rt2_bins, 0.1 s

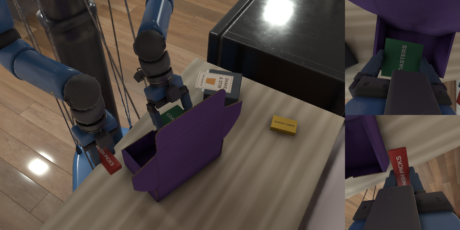R 311 -173 122, 3 0 -100, -2 -100 0, 34. L 356 34 128, 43 -1 -90, -2 -100 0, 88. Base. Camera 804 -336 857, -50 40 -77, 65 76 -2

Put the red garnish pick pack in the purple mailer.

0 128 128 128 128 128 128 173 134 129 119 128 128 128 22 128 128 128
